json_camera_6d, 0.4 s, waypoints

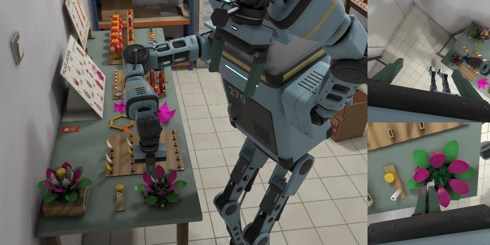R -119 185 1406, -1 81 59, 99 -7 11, 4. L 98 -92 803, -18 86 49, -52 -50 69, 110. Base. Camera 1084, 0 -81 -59
{"right": {"position": [-0.119, 0.185, 1.406], "rotation": [-0.136, -0.581, 0.802, 0.991, -0.075, 0.113], "gripper": 0.004}, "left": {"position": [0.098, -0.092, 0.803], "rotation": [-0.833, 0.133, -0.537, -0.524, -0.500, 0.689], "gripper": 0.110}, "base": [0.000, 0.000, 0.000]}

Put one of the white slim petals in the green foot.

{"right": {"position": [-0.119, 0.189, 1.410], "rotation": [-0.136, -0.578, 0.805, 0.991, -0.074, 0.115], "gripper": 0.000}, "left": {"position": [0.098, -0.093, 0.803], "rotation": [-0.833, 0.133, -0.537, -0.524, -0.500, 0.689], "gripper": 0.110}, "base": [0.000, 0.000, 0.000]}
